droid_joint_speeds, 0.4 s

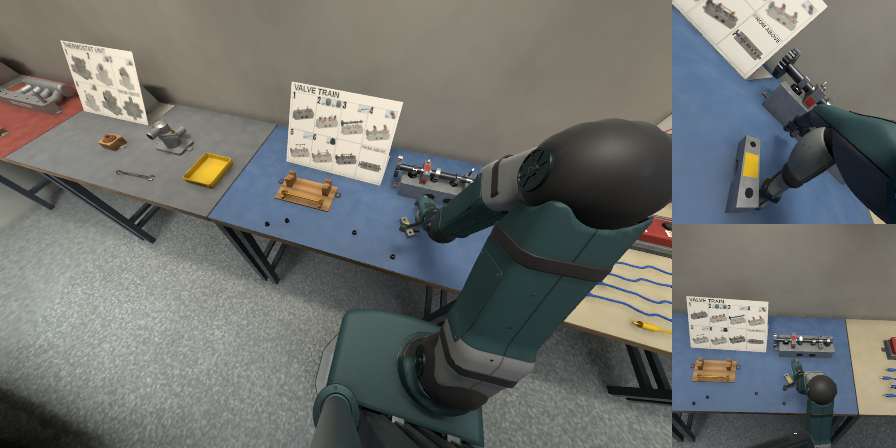R joints -2 20 141 -30 0, 514 33 28, 21 1 -98, 98 4 21, 96, tips 15 -10 124, 21 104 125, 4 104 125. Torso joints 602. Base. Camera 7 191 680, 52 14 -84, 26 -97 0

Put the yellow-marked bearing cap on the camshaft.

[-0.04, -0.02, 0.03, -0.01, 0.00, 0.00, 0.000, 0.000, 0.000, 0.000, 0.000, 0.000, 0.000, 0.000, 0.000, 0.000, 0.000, 0.000, 0.000]
